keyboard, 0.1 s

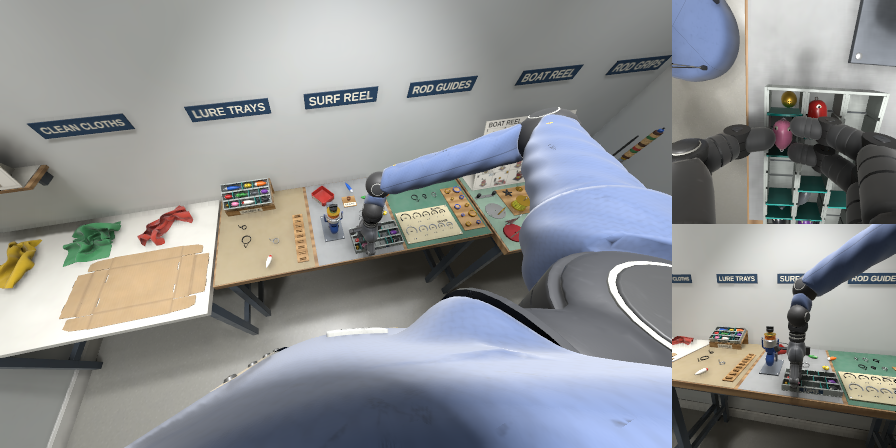R 132 906 489, 0 100 -1, -21 1 98, 13, tips 0 -20 159, 15 15 160, -15 15 161. Head -15 56. Camera 937, 0 83 55, 100 0 0

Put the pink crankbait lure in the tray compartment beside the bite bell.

> x4 thumb 0 -4 1 index 0 3 1 middle 0 3 1
